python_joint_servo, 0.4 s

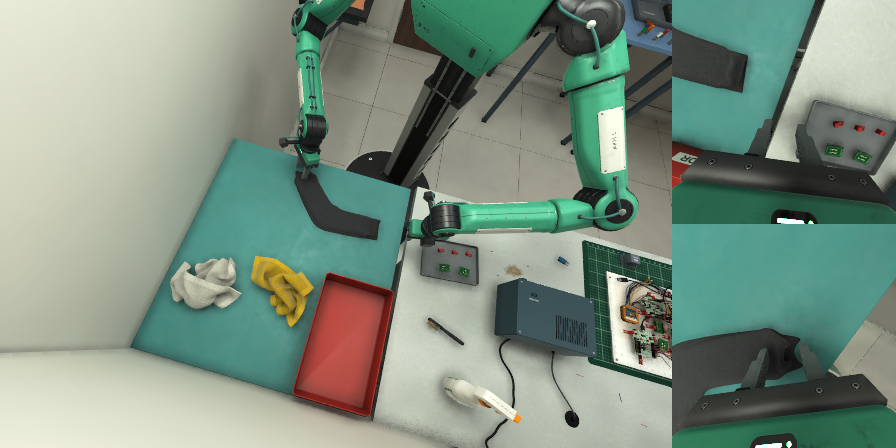R joints 25 32 -60 93 25 -72 75, 523 -172 32, 26 -1 -96, -35 -93 -9, 44. L joints 33 54 -62 105 -119 78 -95, 463 300 125, -7 -7 -100, -63 77 -1, 36. Torso joints 882. Base. Camera 930 271 1020, -32 -19 -93, -69 71 10
right.servo_j([0.437, 0.551, -1.050, 1.624, 0.432, -1.253, 1.310])
right.gripper.move(0.044)
left.servo_j([0.580, 0.948, -1.083, 1.837, -2.085, 1.359, -1.665])
left.gripper.move(0.036)
torso.move(0.882)
base.move(0.000, 0.000, 0.000)

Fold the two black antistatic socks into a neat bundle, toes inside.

right.servo_j([0.426, 0.535, -1.053, 1.574, 0.418, -1.211, 1.301])
left.servo_j([0.580, 0.947, -1.083, 1.835, -2.085, 1.359, -1.665])
